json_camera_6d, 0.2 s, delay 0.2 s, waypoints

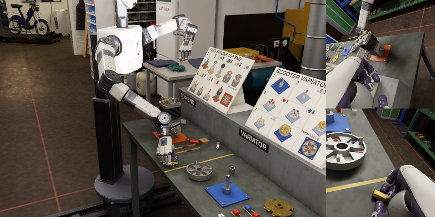R 53 267 1492, 34 90 26, -24 35 -90, 8, tips 17 30 106, 18 63 108, 6 43 74, -10 40 66, -22 39 59. L 128 -297 2039, 0 93 37, 36 -34 87, 15, tips 17 -26 106, 17 -68 107, 7 -43 74, -10 -40 66, -22 -40 59. Base. Camera 787, -1 -93 -36
{"right": {"position": [0.053, 0.267, 1.492], "rotation": [0.908, -0.247, -0.338, -0.240, 0.354, -0.904], "gripper": 0.008, "thumb": [0.017, 0.030, 0.106], "index": [0.018, 0.063, 0.108], "middle": [0.006, 0.043, 0.074], "ring": [-0.010, 0.040, 0.066], "little": [-0.022, 0.039, 0.059]}, "left": {"position": [0.128, -0.297, 2.039], "rotation": [-0.934, -0.129, 0.333, 0.357, -0.342, 0.869], "gripper": 0.015, "thumb": [0.017, -0.026, 0.106], "index": [0.017, -0.068, 0.107], "middle": [0.007, -0.043, 0.074], "ring": [-0.010, -0.040, 0.066], "little": [-0.022, -0.040, 0.059]}, "base": [0.000, 0.000, 0.000]}

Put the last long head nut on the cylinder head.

{"right": {"position": [0.052, 0.269, 1.493], "rotation": [0.909, -0.245, -0.337, -0.240, 0.354, -0.904], "gripper": 0.001, "thumb": [0.017, 0.034, 0.106], "index": [0.018, 0.056, 0.108], "middle": [0.006, 0.043, 0.074], "ring": [-0.010, 0.041, 0.066], "little": [-0.021, 0.039, 0.059]}, "left": {"position": [0.128, -0.298, 2.039], "rotation": [-0.938, -0.126, 0.324, 0.347, -0.347, 0.871], "gripper": 0.015, "thumb": [0.017, -0.026, 0.106], "index": [0.017, -0.068, 0.107], "middle": [0.006, -0.043, 0.074], "ring": [-0.010, -0.040, 0.066], "little": [-0.021, -0.040, 0.059]}, "base": [0.000, 0.000, 0.001]}
